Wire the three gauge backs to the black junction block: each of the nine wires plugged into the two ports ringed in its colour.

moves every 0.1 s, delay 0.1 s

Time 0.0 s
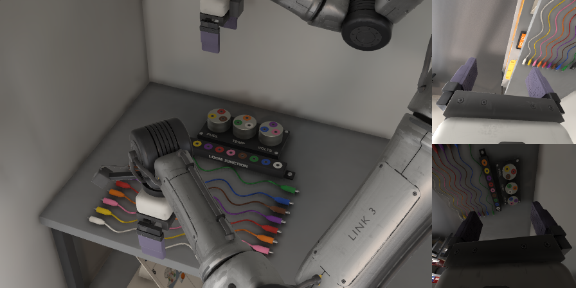C542 R501676534500600500538500592094e577657522 L478691411500600500538500592094e519650340

hold
R501501499
R503504496499500500500
R507510491498500500500
R512516484496499499500
R517522477495499499500
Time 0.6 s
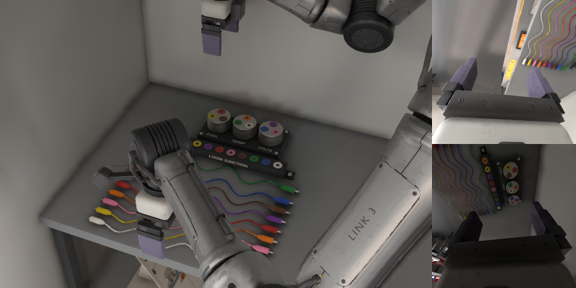C542 R502677532500600499538501592094e579658520 L478691411500600500538500592094e519650340

R523526471493500498500e524515486
R528530465491500498500e530516484
R534531460490500498500e535517480
R539531454489500498500e540517476
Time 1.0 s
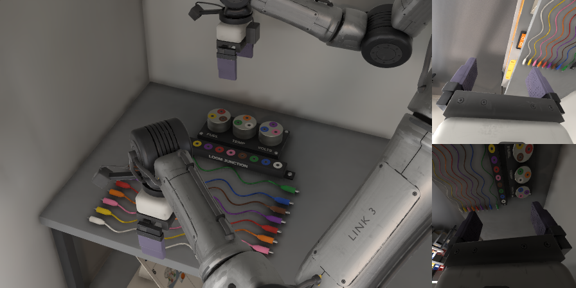C542 R511688520502599489538509592094e588664514 L478691411500600500538500592094e519650340

R544530451488501497500e544516474
R547527449487501497500e547513472
R551523447486502496500e549510471
R552518446486503496500e551506470
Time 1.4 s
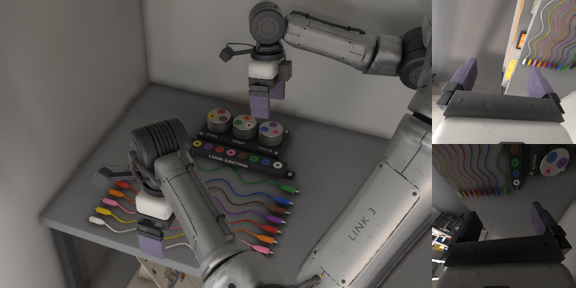C542 R529700500505596472539524589094e607671503 L478691411500600500538500592094e519650340

R553512448486504496500e551502470
R552506449486504496500e550497470
R550502452486504495500e548494472
R546498456487505495500e544491474
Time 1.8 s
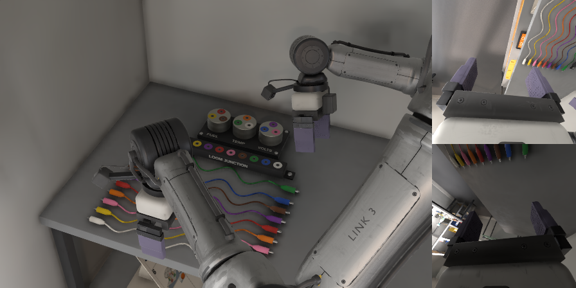C542 R551706477508588453545539580094e628672490 L478691411500600500538500592094e519650340

R542494461488505495500
R537492466489505496500
R531491471491505496500
R526491477492504497500
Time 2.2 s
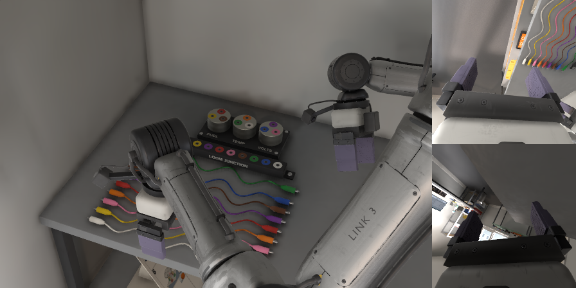C542 R569704460510578438554549569094e646668480 L478691411500600500538500592094e519650340

R520492482494503498500
R514494487496502498500
R507496493
R503499498499500499500
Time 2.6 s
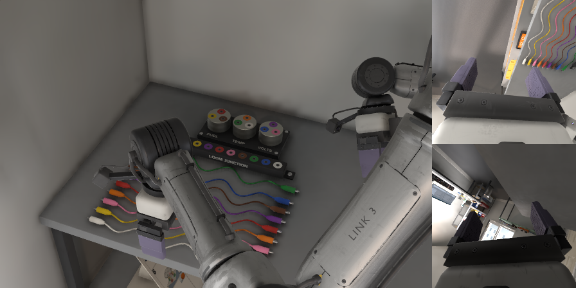C542 R578701452509571431559553562094e655663474 L478691411500600500538500592094e519650340

R500500500
hold
hold
hold
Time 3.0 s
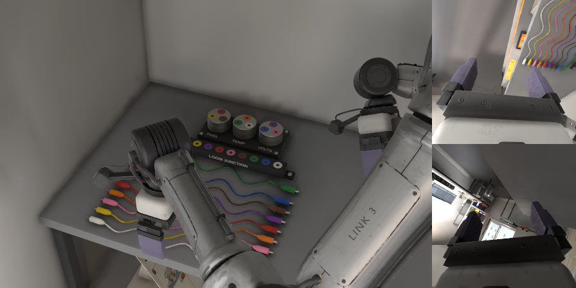C542 R579700451510571430559553561094e655663473 L478691411500600500538500592094e519650340

B500500495
B501500485
B502500474
B503500463
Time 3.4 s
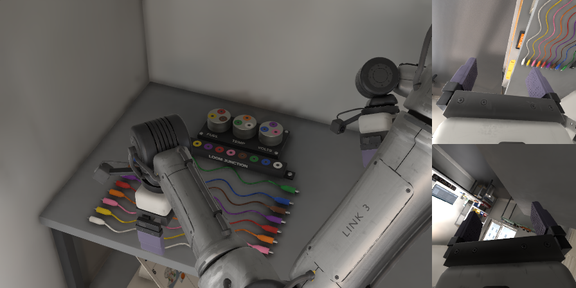C542 R579700452508571430561553559094e656663472 L478691414500600500541500591094e517650342

B504500453
B504500444
B505501437
B506501431
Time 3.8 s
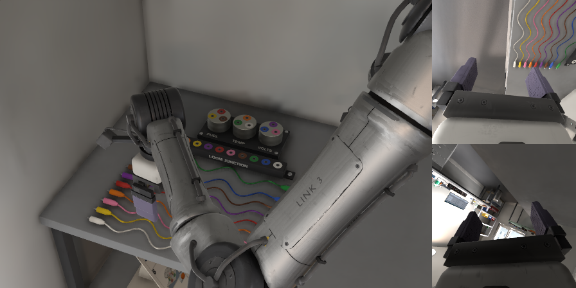C542 R581700456497571429569553550094e660663465 L476691433500600500553500585094e505650354

B506501425
B506502421
B506502418
B507502418
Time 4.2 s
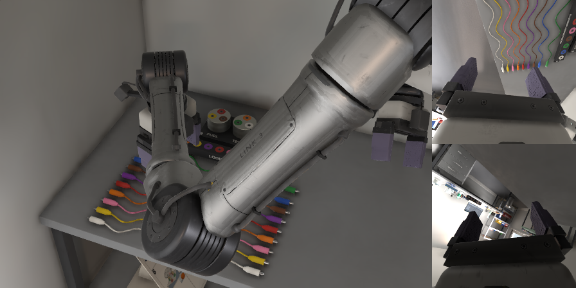C542 R586700460482571432578553534094e664663452 L478691461500600500571500571094e490650377

B506503418
B505503421
B505503425
B505503430
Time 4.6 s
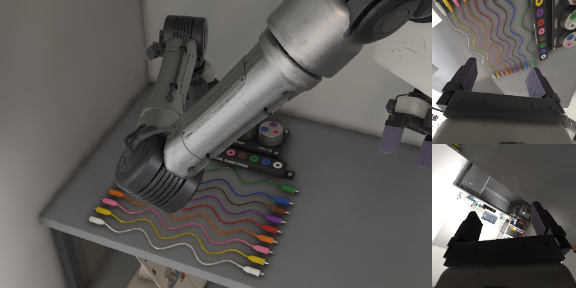C542 R591700462466571438584553514094e666663437 L487691489500600500585500552094e478650405

B504503435
B503503443
B503503452
B502502462
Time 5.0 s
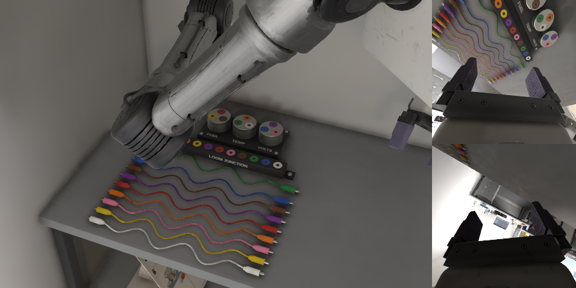C542 R596700463455571445585553499094e664663424 L498691509500600500593500536094e474650429

R500500500 B501501472
B501501483
hold
hold
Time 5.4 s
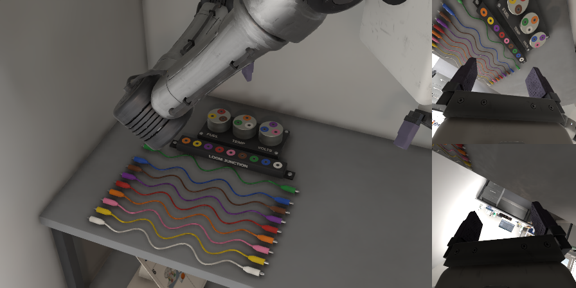C542 R597700463452571448585553492094e663663418 L503691516500600500596500529094e473650440

hold
hold
hold
R500501500 L500501500
R500506500e500506500 L500506500e500506500
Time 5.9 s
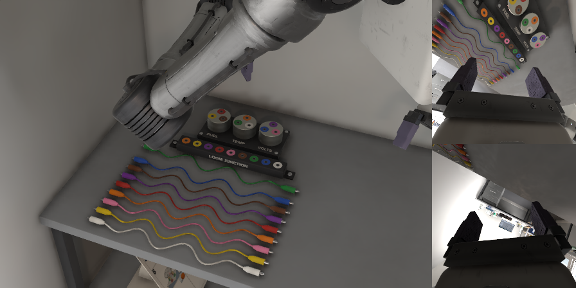C542 R597700463452571448585553493094e662663418 L503691516500600500596500529094e473650440

R500514500e500515500 L500514500e500515500
R500521500e500521500 L500522500e500521500
R500524500e500522500 L500524500e500522500
R500523500e500521500 L500522500e500522500
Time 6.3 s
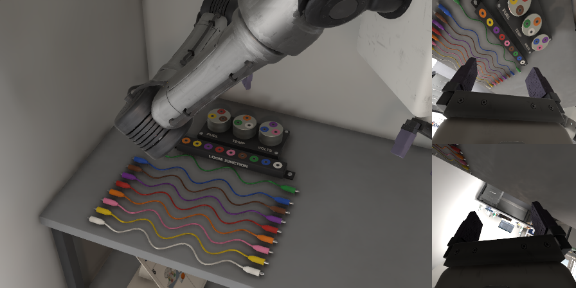C542 R597707463452571448585553493094e662668418 L503698516500600500596500529094e473655440

R500517500e500520500 L500517500e500520500
R500508500e500512500 L500509500e499512500
L500502500
hold
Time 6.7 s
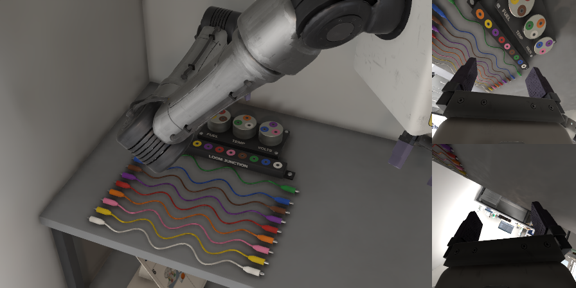C542 R597713463452571448585553493094e662676418 L503704516500600500596500529094e473663440

hold
hold
L507501495500497500460
L515503489500492500460
L527507480499487500460
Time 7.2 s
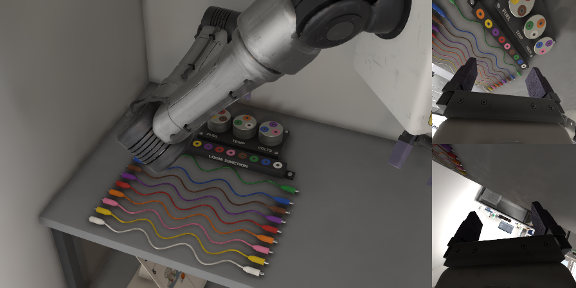C542 R597713463452571448585553493094e662676418 L503703515500600500595500530094e473663439

L536510473498482499500
L539513471494481496460
L537514473490481493460
L533515477486482489461e522514492
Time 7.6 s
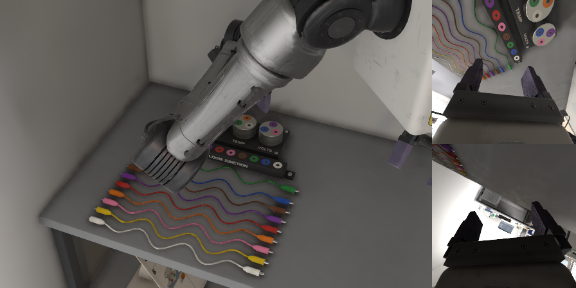C542 R597713463452571448585552493094e662676418 L517707505503600496586500551070e481670433

L531517478484483487500e513508496
L528519480484484485500e512507494
L525521482485484484500
L524525485485484482500
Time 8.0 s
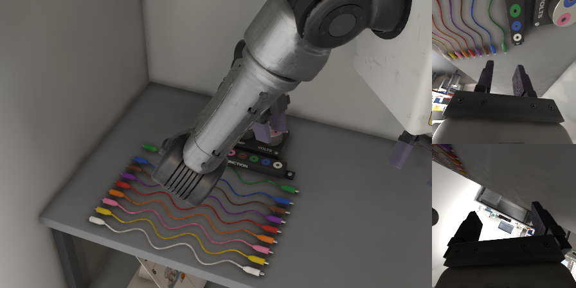C542 R597713463452571448585553493094e662676418 L530714495523595478570500572034e488674430

L521529487486484482500
L516530491489485482500
L513530493491486483500
L508524496493489487500
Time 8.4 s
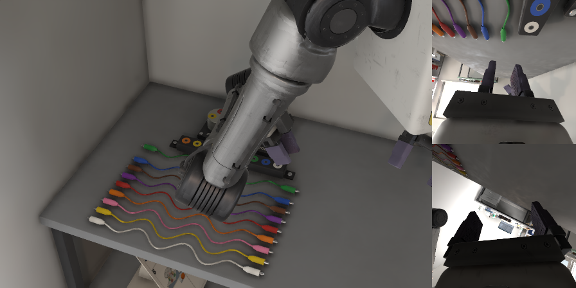C542 R597713463452571448585552493094e662676418 L539726490552579469551500586031e497679425

L505516498495492491500
L502508500
hold
hold
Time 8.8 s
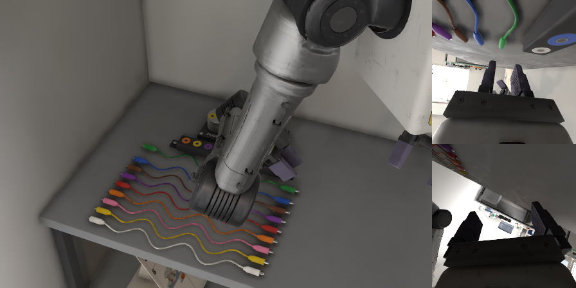C542 R597713463452571448585553493094e662676418 L541733488567568470540500591031e502681424

L499500500500500500500
hold
L500500499500500500492
L500503499
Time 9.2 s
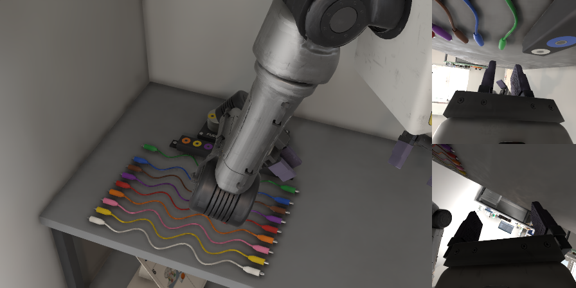C542 R597713463452571448585553493094e662676418 L541733488567568470540500591031e501680424

L500506498
L500511496
L500515495
L499516495
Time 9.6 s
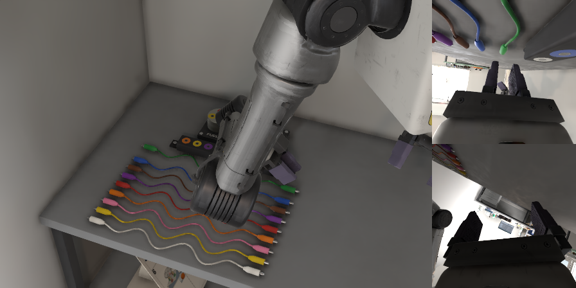C542 R597713463452571448585553493094e662676418 L541737487567568470540500591023e502681424

L499513497
L500511499
L500509500
L500506500
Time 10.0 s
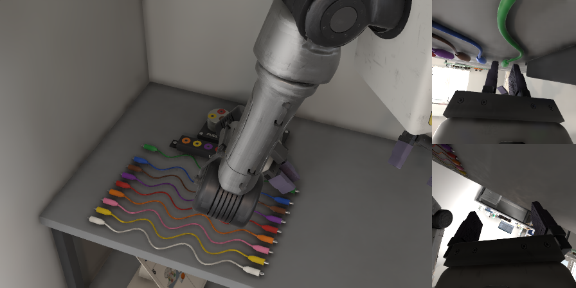C542 R597713463452571448585553493094e662676418 L541742486567568470540500591023e503681424

L500504500
hold
L500502500500500501477
hold
hold
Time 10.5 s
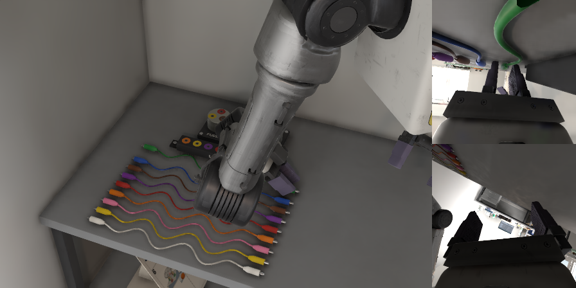C542 R597713463452571448585553493094e662676418 L541743486567568470541500591023e503681424

hold
hold
L500502498500500500500
hold
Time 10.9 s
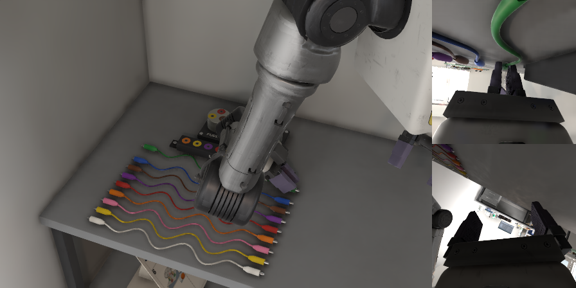C542 R597713463452571448585553493094e662676418 L541743487567568470541500591012e503681425

hold
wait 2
L500498498500500501500
L500493498501501502500
L500484500503505506500
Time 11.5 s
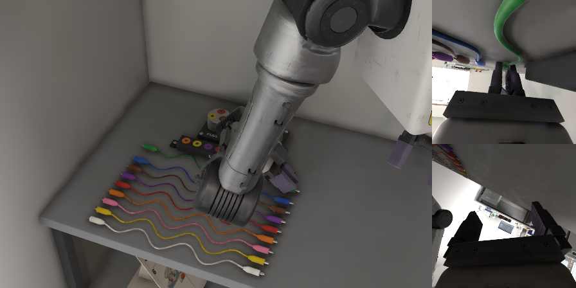C542 R597713463452571448585553493094e662676418 L541743486566569470541500591011e503681424

L499477503505509510500
L497474505508513515500
L495474506511515518500
L493476508513516518500
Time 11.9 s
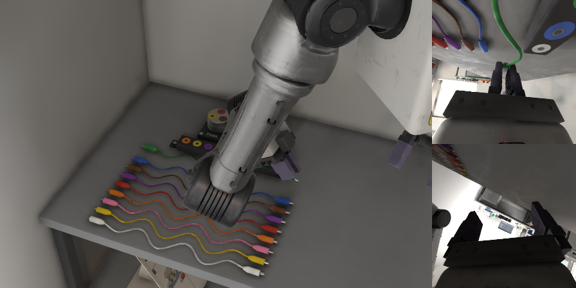C542 R597713463452571448585553493094e662676418 L540733487549582469554500584011e499680423

L490479510514517518500
L487483511515517517500
L486486511516517516500
L485490512517517515500
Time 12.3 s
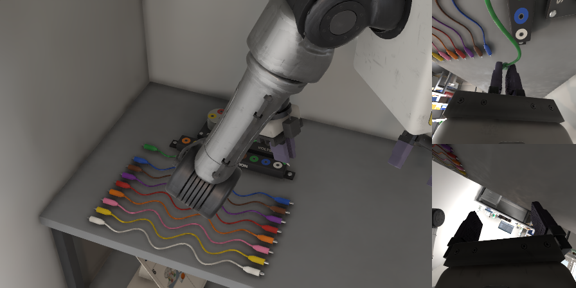C542 R597713463452571448585553493094e662676418 L536725492519596481573499569011e493677426

L485493513518517514500
L484496513519517513500
L484499513520517512500
L484502514521517510500
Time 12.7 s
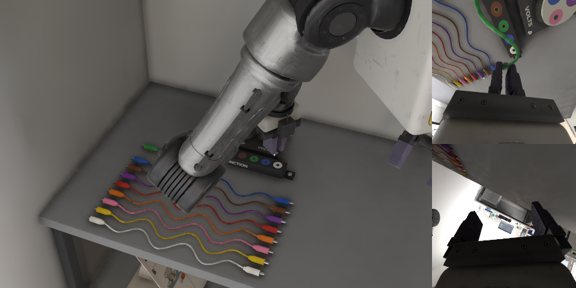C542 R597713463452571448585553493094e662676418 L529722497497600506588500548011e486673427

L485506516520517508500
L485511517516515506500
L487516518511512504500
L491518515506507502500
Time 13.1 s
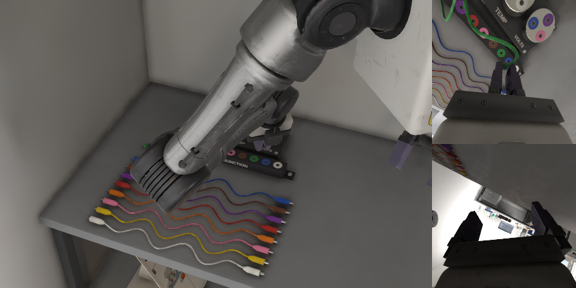C542 R597713463452571448585553493094e662676418 L523726504491594532596500527011e480670424

L495518510503503501500
L499514504501501500500
L500509501
hold
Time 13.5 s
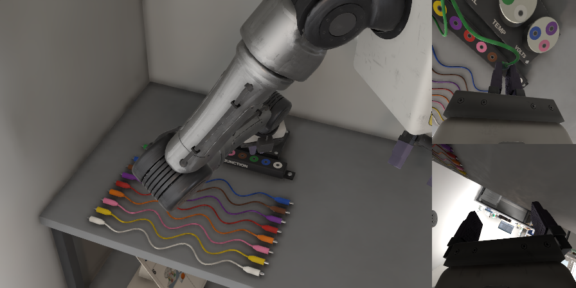C542 R597713463452571448585553493094e662676418 L521732508492593537598500522011e480670425

L500501500
hold
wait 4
L499504499
L498508498
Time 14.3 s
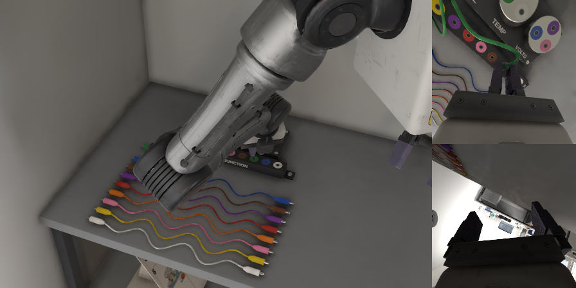C542 R597713463452571448585553493094e662676418 L521733508492593536598500522011e481670425

L499509497
L499508498
L500506498
L500505496
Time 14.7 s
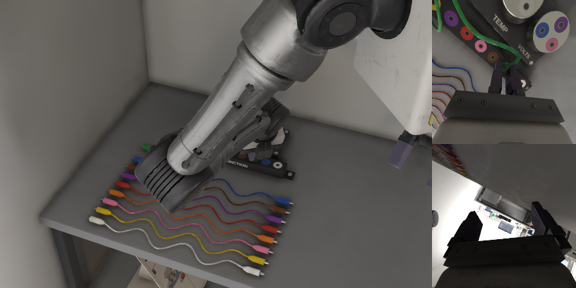C542 R597713463452571448585553493094e662676418 L521736507492593537598500522011e481671424

L500505493
L501505490
L501505488
L502505488e497498497
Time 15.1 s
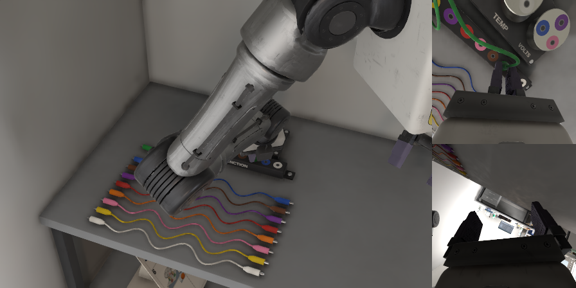C542 R597713464452571448585553493094e662676418 L521736506492592538598499522011e481671423

L500505492
L499504498
hold
L499504499
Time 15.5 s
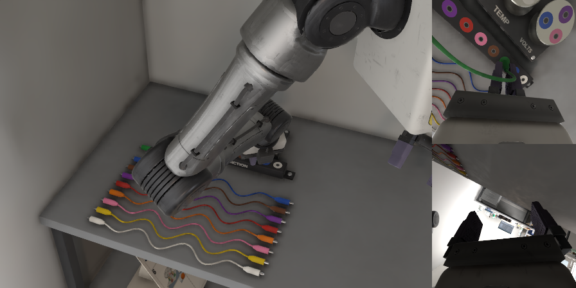C542 R597713463452571448585553493094e662676418 L521737504492592537598499522011e481670422

hold
hold
L499506499
L499508499
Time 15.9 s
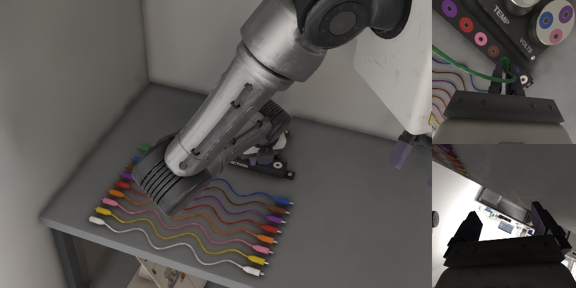C542 R597713463452571448585553493094e662676418 L521737504492592537598500522011e481670422

L499509499
L499510499
hold
hold
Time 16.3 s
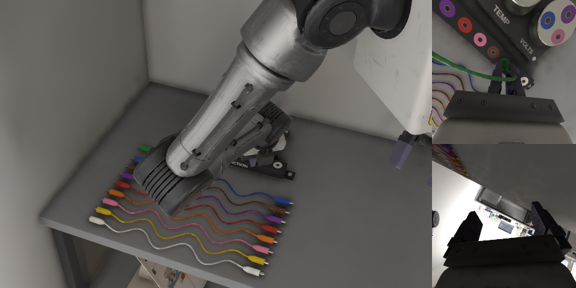C542 R597713463452571448585553493094e662676418 L521738504492592538598500522011e481670422

hold
L499508499
hold
L499509499
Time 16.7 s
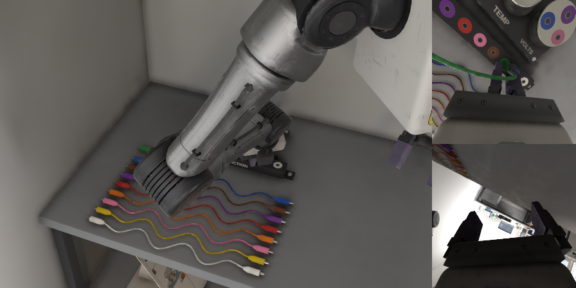C542 R597713463452571448585553493094e662676418 L521738505492592538598500522011e481670422

hold
hold
hold
L499504499
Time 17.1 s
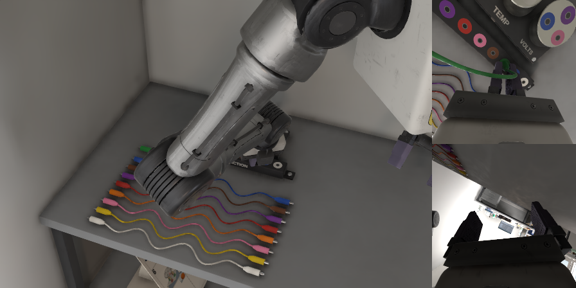C542 R597713463452571448585553493094e662676418 L521738505492592538598500522011e481671422

L500501499498500500510
L500500500498500500506
hold
hold
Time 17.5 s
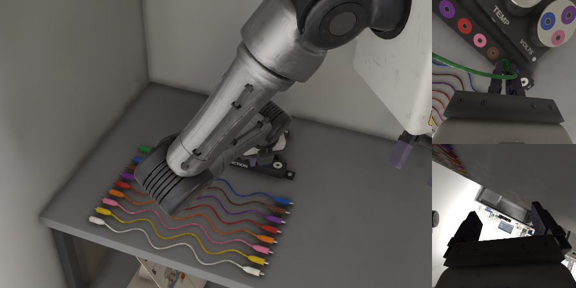C542 R597713463452571448585553493094e662676418 L521738505492593537598500522011e481671423

L500500500500500500500
hold
hold
hold
L501496498
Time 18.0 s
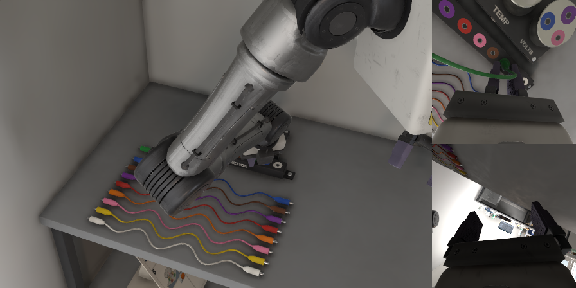C542 R597713463452571448585553493094e662676418 L521738505492593537598500522017e481671423

L501491496
L500484492499502500500
L498479490497504500514
L492478487494510499500
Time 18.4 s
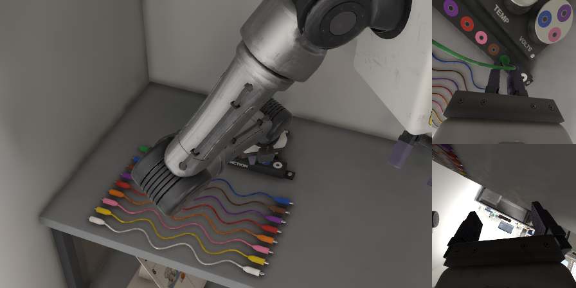C542 R597713463452571448585553493094e662676418 L522734503492593536598500521017e480669422

L486480487491516499500
L479484488489520500500
L475487492487523500500
L471490497486524501500
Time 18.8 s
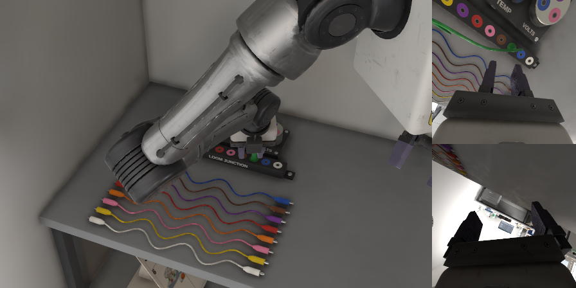C542 R597713463452571448585553493094e662676418 L516726497499597526600501500031e469661422

L469492501487524502500
L469493504487524503500
L468495506487524505500
L468496509488524506500
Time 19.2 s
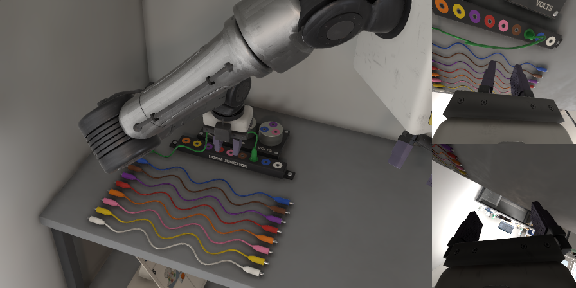C542 R597713463452571448585553493094e662676418 L504722497502600507594500466031e460651429

L469498509488523507500
L469499510489523508500
L470500511490524509500
L470500512491524510500
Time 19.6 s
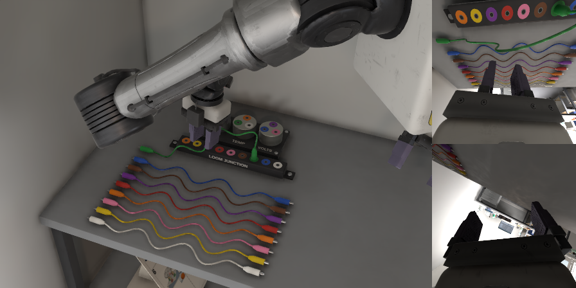C542 R597713463452571448585553493094e662676418 L490721501492599490577500436031e458647438

L470501513491524511500
L471502514492524511500
L472503514493524512500
L472504513495524513500
